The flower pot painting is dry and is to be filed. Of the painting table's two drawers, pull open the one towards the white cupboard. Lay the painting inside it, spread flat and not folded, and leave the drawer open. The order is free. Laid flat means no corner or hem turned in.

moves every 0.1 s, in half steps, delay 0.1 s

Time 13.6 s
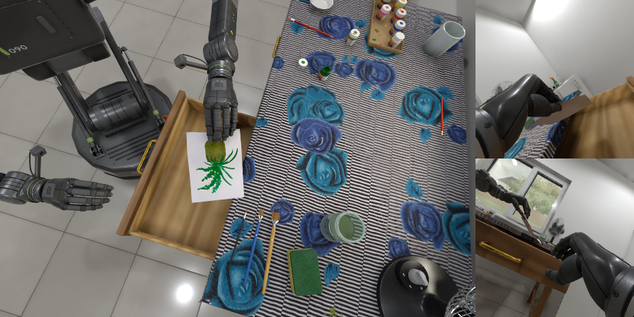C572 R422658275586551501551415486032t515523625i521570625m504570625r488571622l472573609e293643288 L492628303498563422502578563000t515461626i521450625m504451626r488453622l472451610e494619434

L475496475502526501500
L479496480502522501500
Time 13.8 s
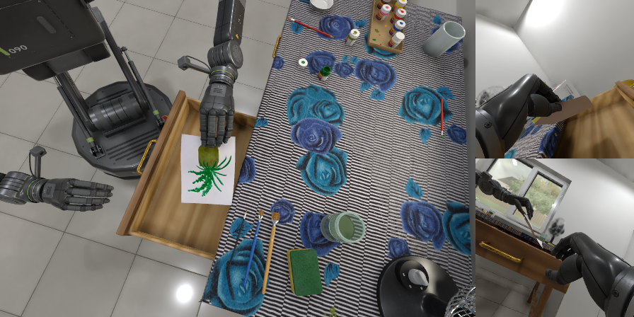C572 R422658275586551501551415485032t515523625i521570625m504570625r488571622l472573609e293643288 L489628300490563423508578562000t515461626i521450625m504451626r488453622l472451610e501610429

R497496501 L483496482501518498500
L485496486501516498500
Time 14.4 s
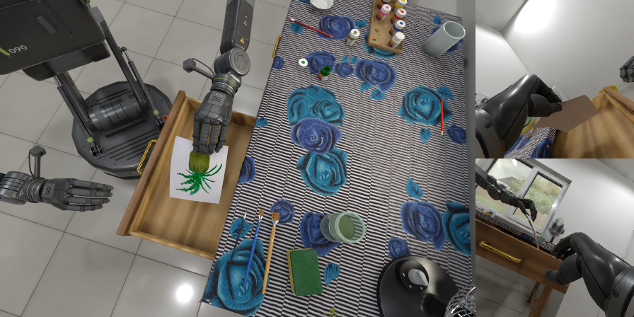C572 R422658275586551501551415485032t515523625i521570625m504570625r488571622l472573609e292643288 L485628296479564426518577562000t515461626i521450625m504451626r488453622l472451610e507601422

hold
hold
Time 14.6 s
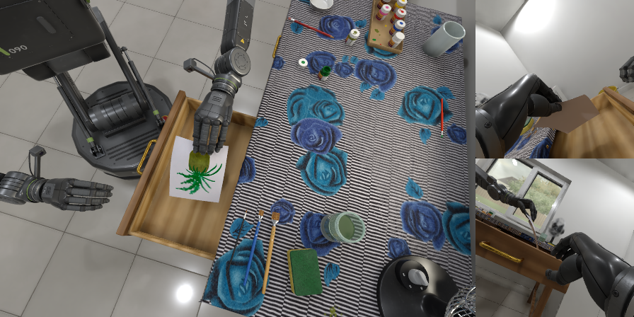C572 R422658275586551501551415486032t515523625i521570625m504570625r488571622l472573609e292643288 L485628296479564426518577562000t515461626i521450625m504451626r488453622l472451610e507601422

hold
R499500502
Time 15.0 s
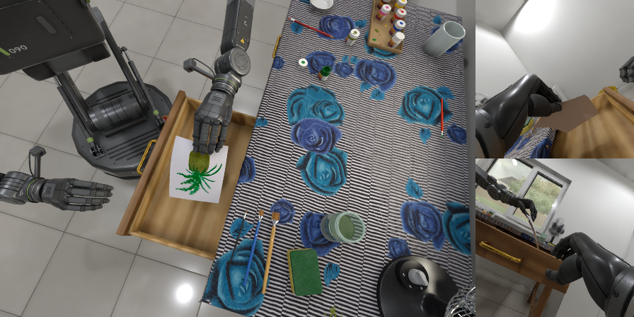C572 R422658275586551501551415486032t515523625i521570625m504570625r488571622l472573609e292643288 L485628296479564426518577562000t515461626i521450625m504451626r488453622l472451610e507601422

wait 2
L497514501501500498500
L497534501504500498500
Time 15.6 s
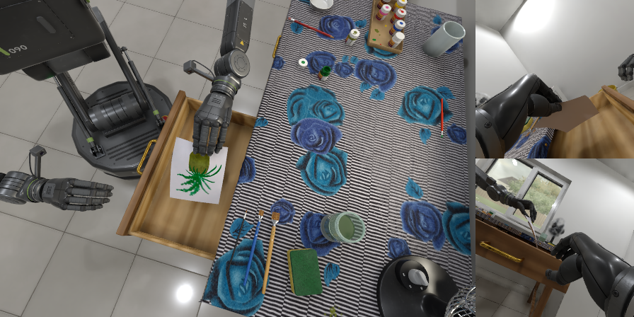C572 R422658275586551501551415486032t515523625i521570625m504570625r488571622l472573609e292643288 L485631296479565427518576562000t515461626i521450625m504451626r488453622l472451610e507603421

L500572504512500496500
L500564507514500497500
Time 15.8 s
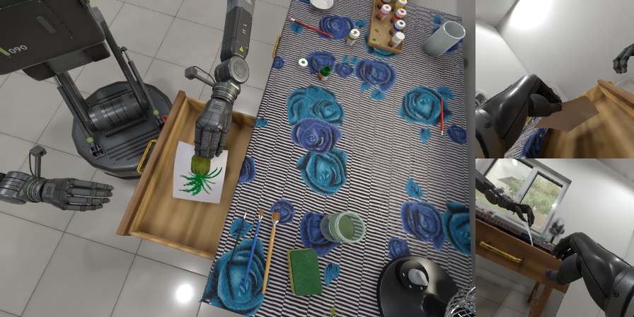C572 R422658275586551501551415485032t515523625i521570625m504570625r488571622l472573609e292643288 L485640296480569430519573566000t515461626i521450625m504451626r488453622l472451610e506607420

L502560513515500495500
L501556514517500496500
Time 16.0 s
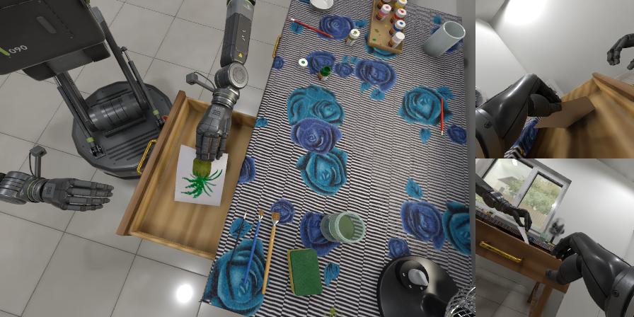C572 R422658275586551501551415486032t515523625i521570625m504570625r488571622l472573609e293643288 L485645297481571432520570568000t515461626i521450625m504451626r488453622l472451610e506607419

L502550513517500496500t500499499i500495501m500496500r499493501l499495501
L501542510514500497500t500511500i500485502m500485501r499480502l498483501
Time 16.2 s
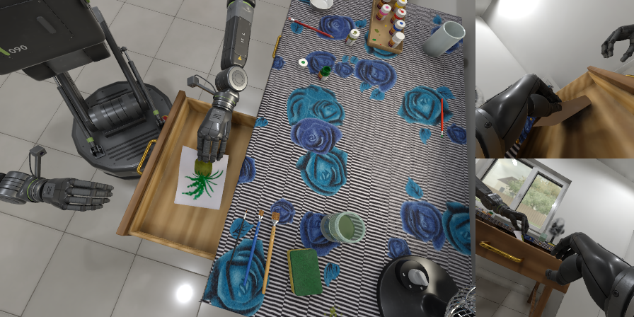C572 R422658275586551501551415486032t515523625i521570625m504570625r488571622l472573609e292643288 L486651298482575436521566572000t515461626i521450625m504451626r488453622l472451610e507607419

L499534506512500496500t500520499i500478501m500476500r499472501l499475500
L498528503512500496500t501519499i500478500m501482500r500481500l501478499
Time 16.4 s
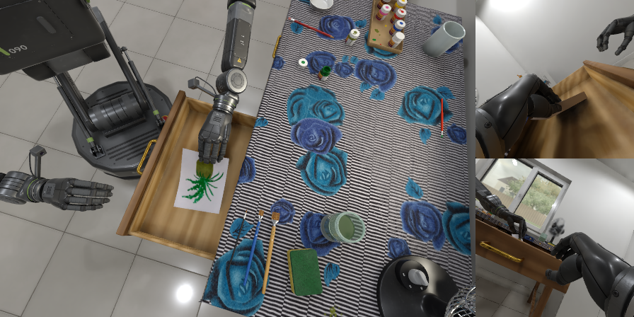C572 R422658275586551501551415486032t515523625i521570625m504570625r488571622l472573609e292643288 L486656299483578440522562575001t514463626i521447626m503446626r487445623l471445611e507607418

L499522502511500497500m501488499r501493498l502488499
L500522504511500497500i500493498r501497498l501495499
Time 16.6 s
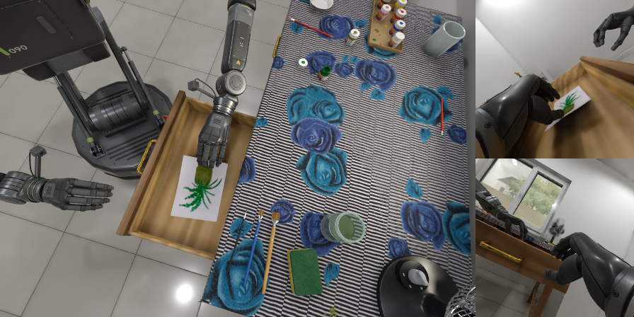C572 R422658275586551501551415486032t515523625i521570625m504570625r488571622l472573609e293643288 L486659300484581443523559578031t515477625i521432627m504430626r486428623l471428610e508606417

L498522503511500497500m500497499r501497499
L499522502511498497500
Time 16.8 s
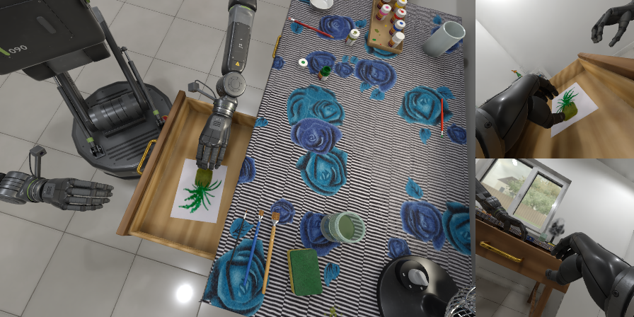C572 R422658275586551501551415486032t515523625i521570625m504570625r488571622l472573609e293643288 L486663300485583447523555580041t515482625i521425626m504426626r487426622l472423609e509605415

L499522502509500496500
L498522503509500496500
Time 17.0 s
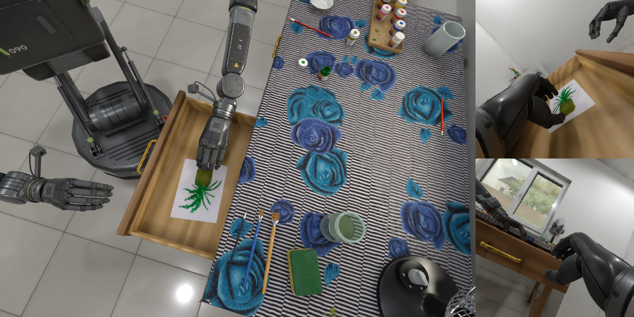C572 R422658275586551501551415486032t515523625i521570625m504570625r488571622l472573609e293643288 L486665300486585450523552582042t515482625i521425625m504425625r488424622l472423609e509605413

L499522502509500496500
L499520502509500496500
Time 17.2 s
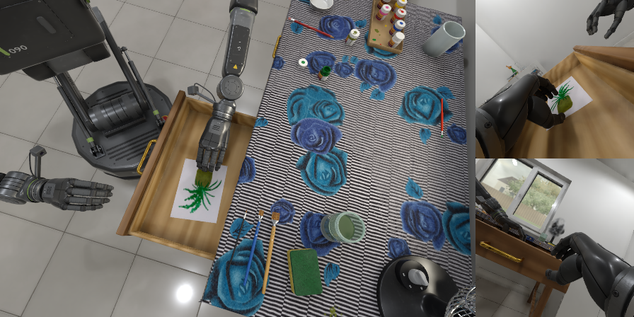C572 R422658275586551501551415486032t515523625i521570625m504570625r488571622l472573609e293643288 L486667300486587452524550583042t515482625i521425625m504425625r488424622l472423609e509604413

L499512502506500499500
hold
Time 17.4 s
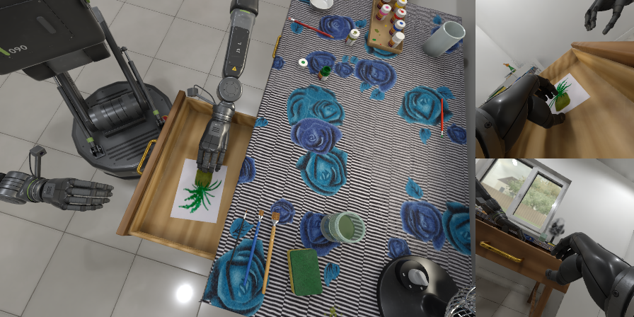C572 R422658275586551501551415486032t515523625i521570625m504570625r488571622l472573609e293643288 L486670301488588455525547585042t515482625i521425625m504425625r488424622l472423609e510604411

hold
hold
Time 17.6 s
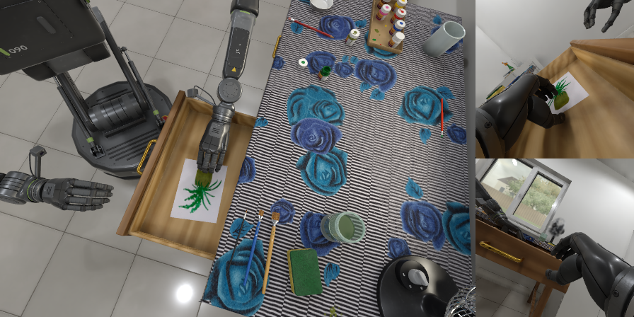C572 R422658275586551501551415485032t515523625i521570625m504570625r488571622l472573609e293643288 L486670301488589456524546585042t515482625i521425625m504425625r488424622l472423609e510603411

L502492513
L506486525
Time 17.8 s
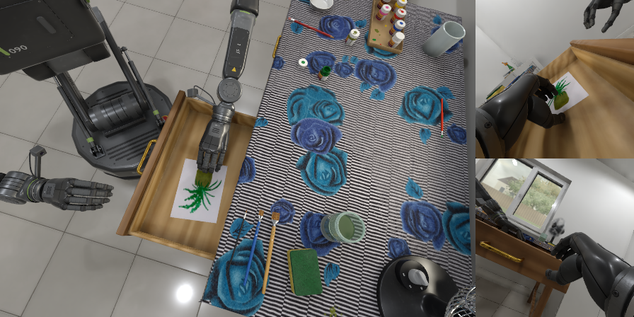C572 R422658275586551501551415486032t515523625i521570625m504570625r488571622l472573609e292643288 L486670301487589456524546585042t515482625i521425625m504425625r488424622l472423609e510603411

L506472529
L504458524
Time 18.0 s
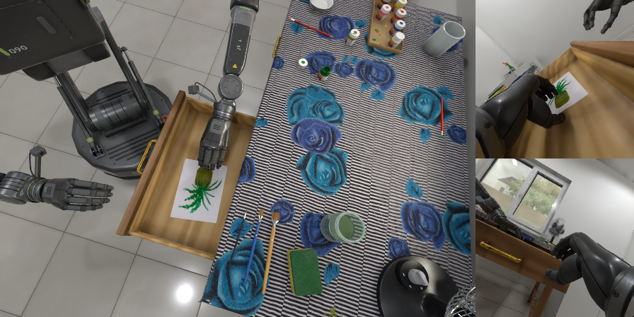C572 R422658275586551501551415486032t515523625i521570625m504570625r488571622l472573609e293643288 L487669304488589456524546585042t515482625i521425625m504425625r488424622l472423609e510602413

L502440515
L503432511
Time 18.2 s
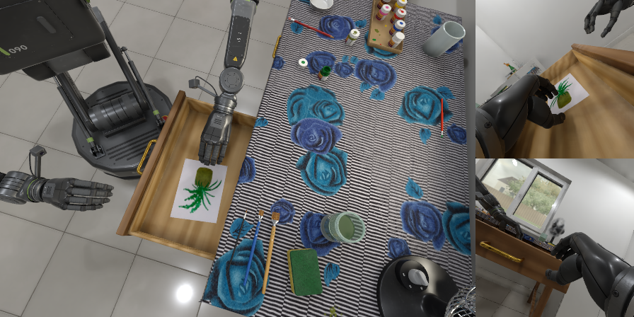C572 R422658275586551501551415486032t515523625i521570625m504570625r488571622l472573609e292643288 L488664306488589456524546585042t515482625i521425625m504425625r488424622l472423609e509599415

L499424509
L501414510
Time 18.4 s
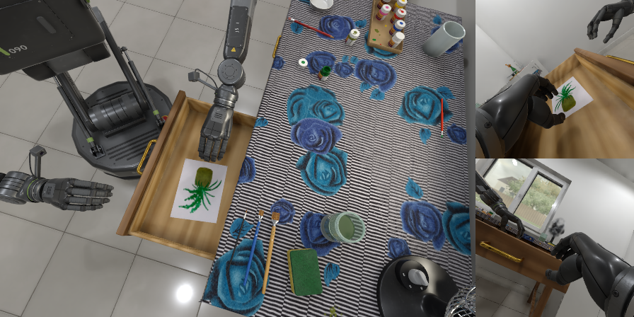C572 R422658275586551501551415486032t515523625i521570625m504570625r488571622l472573609e292643288 L488658307488589456525546585042t515482625i521425625m504425625r488424622l472423609e509595418

L502404513
L504396517
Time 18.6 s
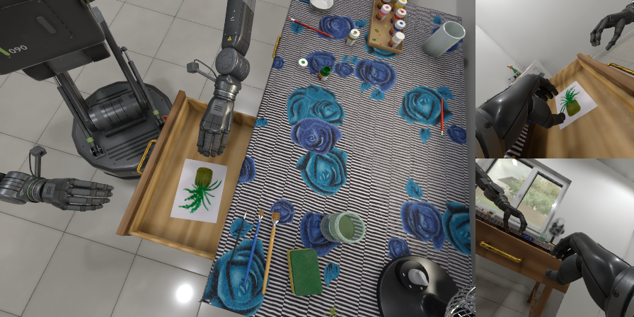C572 R422658275586551501551415486032t515523625i521570625m504570625r488571622l472573609e292643288 L488649308488589455525546585042t515482625i521425625m504425625r488424622l472423609e507593421

L503394518
L503396518
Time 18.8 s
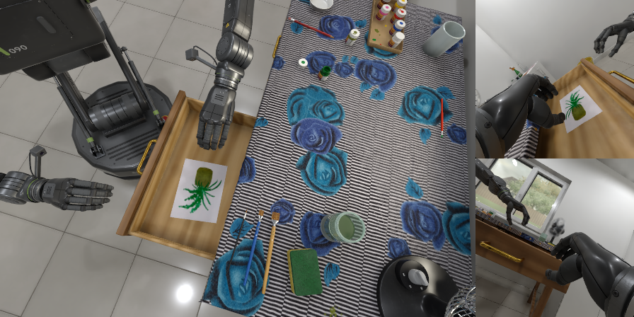C572 R422658275586551501551415486032t515523625i521570625m504570625r488571622l472573609e293643288 L489636310488589456525546585042t515482625i521425625m504425625r488424622l472423609e504592428

L501410517
L501432514
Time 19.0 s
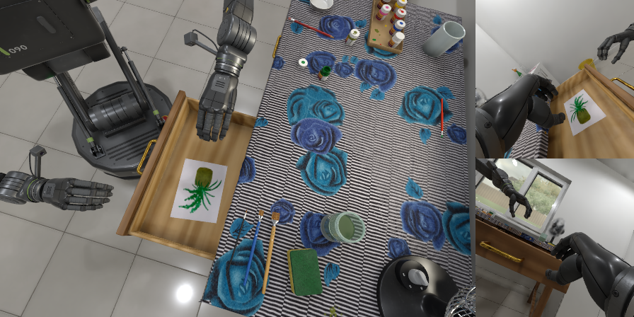C572 R422658275586551501551415486032t515523625i521570625m504570625r488571622l472573609e293643288 L490627312488589456525546585042t515482625i521425625m504425625r488424622l472423609e503592430

L501456510
hold
